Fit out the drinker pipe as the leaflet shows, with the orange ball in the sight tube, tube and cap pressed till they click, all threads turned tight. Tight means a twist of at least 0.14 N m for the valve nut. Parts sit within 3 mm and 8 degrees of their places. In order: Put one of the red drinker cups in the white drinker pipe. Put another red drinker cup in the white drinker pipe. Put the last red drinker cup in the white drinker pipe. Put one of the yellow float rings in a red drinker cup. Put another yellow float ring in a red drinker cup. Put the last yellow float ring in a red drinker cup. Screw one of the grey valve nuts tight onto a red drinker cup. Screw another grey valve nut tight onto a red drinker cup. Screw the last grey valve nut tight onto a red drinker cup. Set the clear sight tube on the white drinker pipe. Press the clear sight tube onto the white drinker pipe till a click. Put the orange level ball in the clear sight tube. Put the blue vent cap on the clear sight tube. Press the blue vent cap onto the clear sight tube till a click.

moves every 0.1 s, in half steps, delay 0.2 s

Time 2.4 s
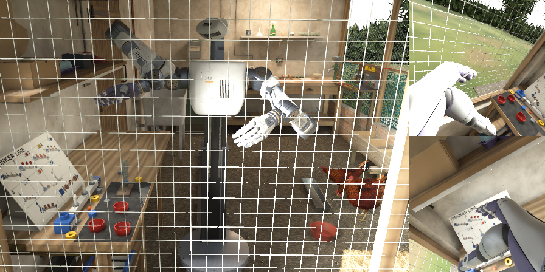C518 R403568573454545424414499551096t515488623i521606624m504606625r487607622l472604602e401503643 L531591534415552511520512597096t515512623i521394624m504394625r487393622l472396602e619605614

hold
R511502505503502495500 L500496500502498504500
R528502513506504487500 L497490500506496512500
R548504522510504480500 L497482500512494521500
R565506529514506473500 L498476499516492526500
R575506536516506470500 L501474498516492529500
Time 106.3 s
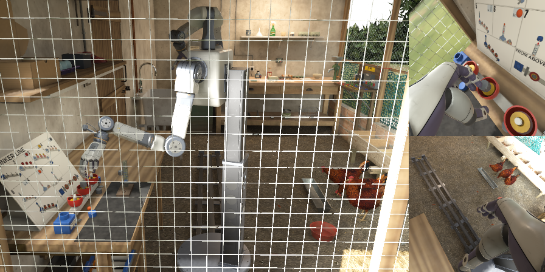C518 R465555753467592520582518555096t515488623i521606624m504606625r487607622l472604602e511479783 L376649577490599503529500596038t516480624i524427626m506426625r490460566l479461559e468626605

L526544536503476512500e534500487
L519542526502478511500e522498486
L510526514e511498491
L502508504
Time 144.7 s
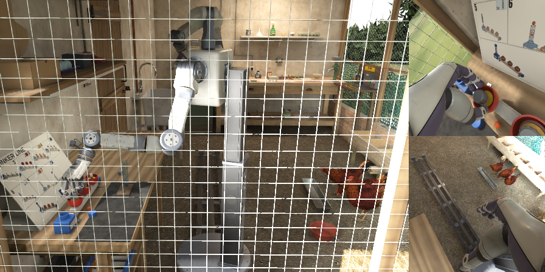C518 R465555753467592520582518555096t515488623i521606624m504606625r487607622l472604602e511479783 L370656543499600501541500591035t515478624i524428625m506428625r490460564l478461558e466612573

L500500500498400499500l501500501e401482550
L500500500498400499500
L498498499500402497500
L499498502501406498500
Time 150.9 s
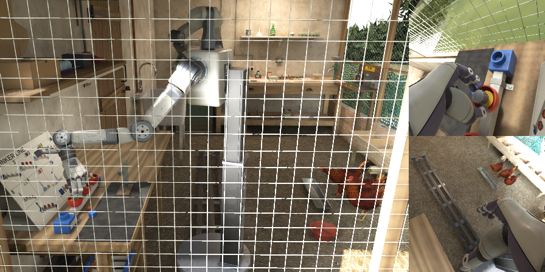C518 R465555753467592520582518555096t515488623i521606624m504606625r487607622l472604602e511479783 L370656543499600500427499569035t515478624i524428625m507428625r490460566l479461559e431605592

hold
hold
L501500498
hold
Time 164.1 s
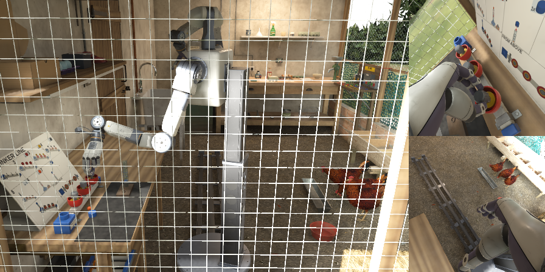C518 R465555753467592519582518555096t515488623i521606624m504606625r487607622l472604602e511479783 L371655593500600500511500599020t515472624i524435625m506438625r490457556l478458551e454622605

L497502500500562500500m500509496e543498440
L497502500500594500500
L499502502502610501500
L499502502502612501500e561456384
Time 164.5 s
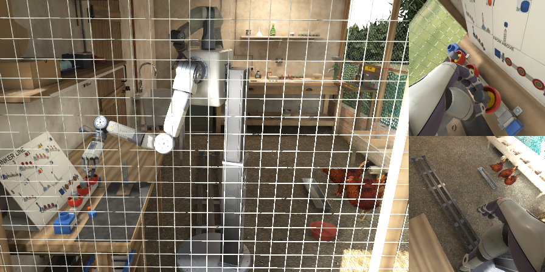C518 R465555753467592519582518555096t515488623i521606624m504606625r487607622l472604602e511479783 L371655593500600500534500594019t515471624i524435625m506437625r490457556l478458551e459622598

L499502502502610501500
L500502503500610500500
L499502504502608501500
L501502506502604501500
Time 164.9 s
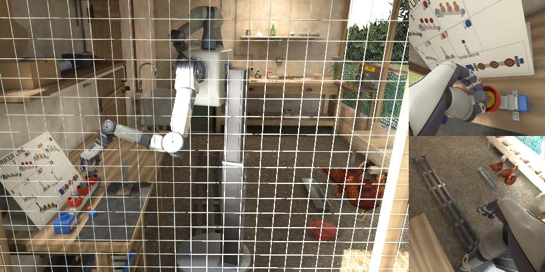C518 R466555753467592520582518555096t515488623i521606624m504606625r487607622l472604602e511479783 L370655593500600500592500540019t515471624i524435625m506437625r490457556l478458551e471614575

L502502504503594500500
L502502504503584500500
L502502504503578500500
L502502504500578500500
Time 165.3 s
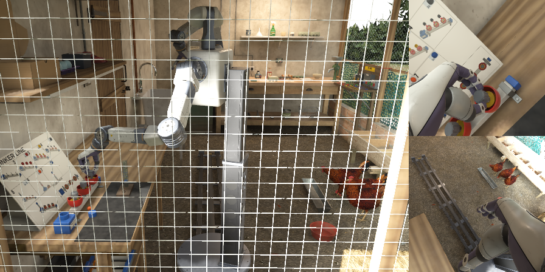C518 R465555753467592520582518555096t515488623i521606624m504606625r487607622l472604602e511479783 L370655593500600499594500466019t515471624i524435625m506437625r490457556l478458551e468593554

L502500501500578500500
L503500502501584498500
L502502504501596498500
L503502502501606498500
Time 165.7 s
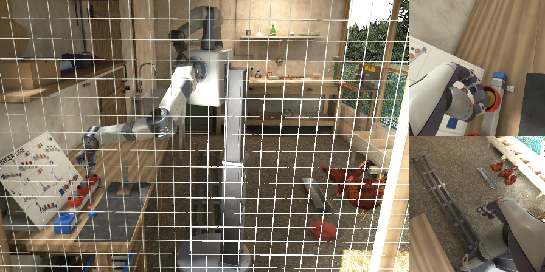C518 R465555753467592520582518555096t515488623i521606624m504606625r487607622l472604602e511479783 L370655593500600499560499420019t515471624i524435625m506437625r490457556l478458551e458586552

L503500502500610500500
L503500502500610500500
L503500502500612500500e408490567
L502500501498612499500
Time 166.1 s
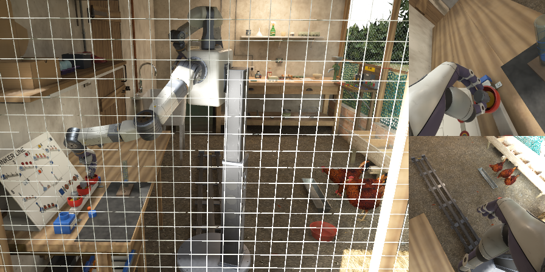C518 R465555753467592520582518555096t515488623i521606624m504606625r487607622l472604602e511479783 L370655593499600500489500401019t515471624i524436625m506437625r490457556l478458551e442590562

L503500500498612499500
L503500500497612500500
L502500501497612500500e460478533
L500500500497598500500e468468514
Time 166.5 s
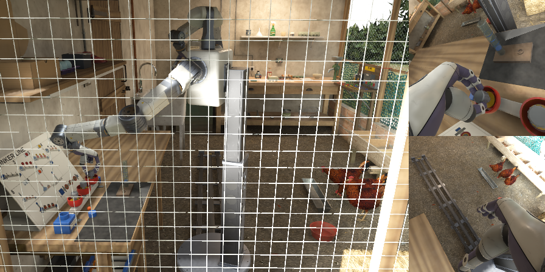C518 R465555753467592520582518555096t515488623i521606624m504606625r487607622l472604602e511479783 L370655593499600501420500440019t515472624i524436624m506438625r490457556l478458551e425587576

L501500498498556499500
hold
hold
L501500498500498500500t501485496i499506499m499508497
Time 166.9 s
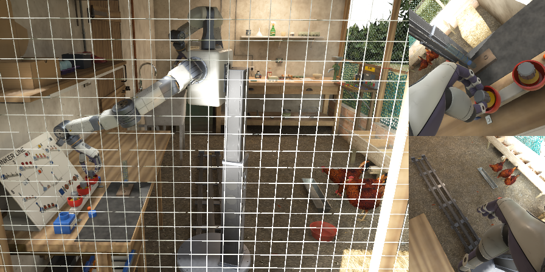C518 R465555753467592520582518555096t515488623i521606624m504606625r487607622l472604602e511479783 L370655594499600500400499502019t516472624i524436625m506438625r490457556l478458551e419582580

L501502498500494500500t500493499i499503500m500504499
L501502498500492500500t500501500i500499500m500499500
L501502498500484500500t500502500i500497500m501498500
L501502498500450500500t500504500i500495500m500495500
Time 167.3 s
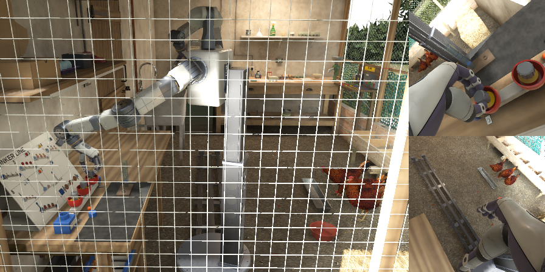C518 R465555753467592519582518555096t515488623i521606624m504606625r487607622l472604602e511479783 L370655594500600500400500501020t516472624i524436625m506438625r490457556l478458551e419582580

L498502499500414500500t500505500i500494500m500491500r500502502l500501501
L498502499500400500500t500505500i500496500m500493500r500501504l501502505
L501500498500396500500t500502500l500501503e546504446
L502498501502394501500r500501506l501502503
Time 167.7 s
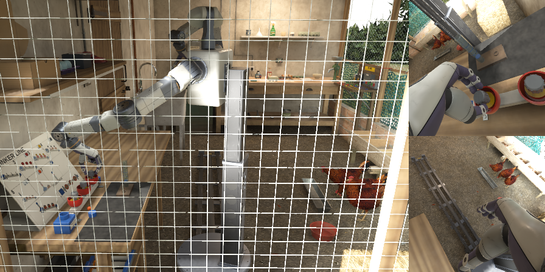C518 R465555753467592519582518555096t515488623i521606624m504606625r487607622l472604602e511479783 L370655594500600500406500466030t515477624i524431625m506432625r490458557l478458551e421584579

L500498500502394501500t500499500l501501504
L500498500502394501500r500501505
L500498500502392501500r500500502l500500503e582474423
L500498500502394501500r500500502
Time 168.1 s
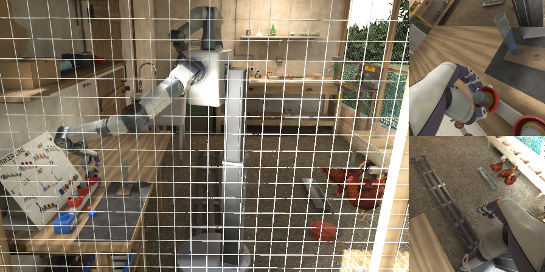C518 R465555753467592519582518555096t515488623i521606624m504606625r487607622l472604602e511479783 L370655593500600499457499410035t515479624i524429625m507428625r490460563l479461556e433584566

L500498500502398501500l500500501
L500498503502412501500
L500498503500428503500e523440465
L499500502500436503500
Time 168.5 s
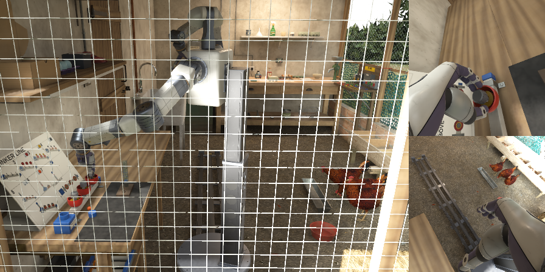C518 R465555753467592519582518555096t515488623i521606624m504606625r487607622l472604602e511479783 L370655593501600499534499406035t515478624i524429625m507428625r490460566l479461559e448577552

L499500502502442501500
L500502503500450500500
L502500501500454500500
L502500501502456501500e515508496
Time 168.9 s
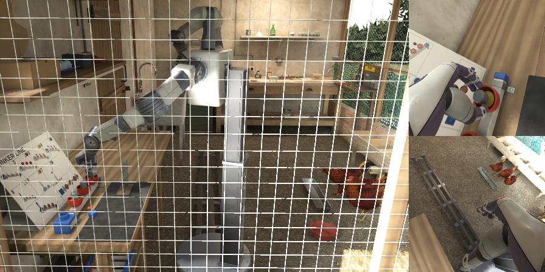C518 R465555753467592519582518555096t515488623i521606624m504606625r487607622l472604602e511479783 L370655593500600500575500433034t515478624i524429625m507428625r490460566l479461559e451567546

L500500503502454501500e527536500
L502502501501442498500e539564508
L498500499500426500500
L498500496499414502500
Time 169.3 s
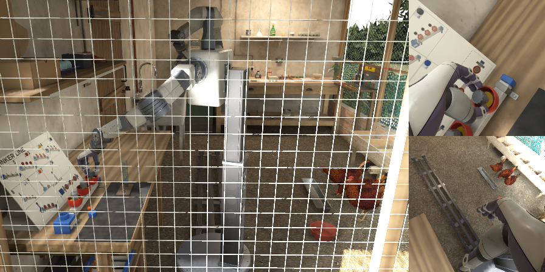C518 R465555753467592520582518555096t515488623i521606624m504606625r487607622l472604602e511479783 L371655594500600500592500462034t515478624i524429625m507428625r490460566l479461559e454568545

L497498498497404500500
L498500499498396499500e502610570
L499500502500394500500
L498500503500394500500
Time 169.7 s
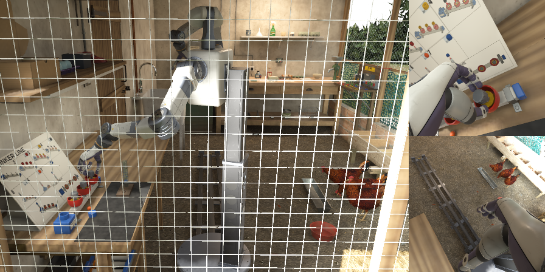C518 R465555753467592520582518555096t515488623i521606624m504606625r487607622l472604602e511479783 L371655593500600500598500522034t515478624i524429625m507428625r490460566l479461559e462588552

L498500503498394499500
L498500503500394497500e442558606
L499500504500394497500
L499500504500404497500
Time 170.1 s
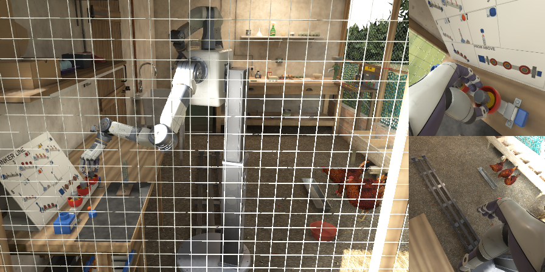C518 R465555753467592520582518555096t515488623i521606624m504606625r487607622l472604602e511479783 L370655593499600501553500585034t515478624i524429625m507428625r490460566l479461559e457608571

L495498507500430500500e461528600
L495498504500450500500e482540629
L500502503500458497500e486534637
L505502503500460497500e478512617
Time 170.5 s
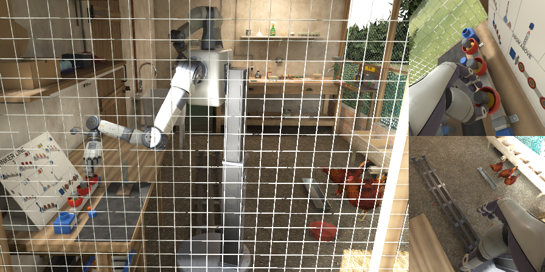C518 R465555753467592520582518555096t515488623i521606624m504606625r487607622l472604602e511479783 L370655593499600501488499599034t515478624i524429625m507428625r490460566l479461559e446615592

L500500503498466499500e474496587
L498502503498480499500
hold
hold
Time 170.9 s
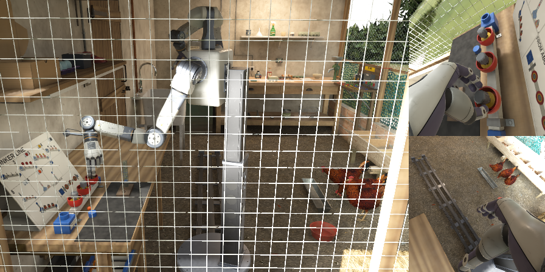C518 R465555753467592519582518555096t515488623i521606624m504606625r487607622l472604602e511479783 L371655593499600501459499591034t515478624i524429625m507428625r490460566l479461559e443619617

hold
Lt500495500i500504500m500505500
hold
Lt500495500i500504500m500505500
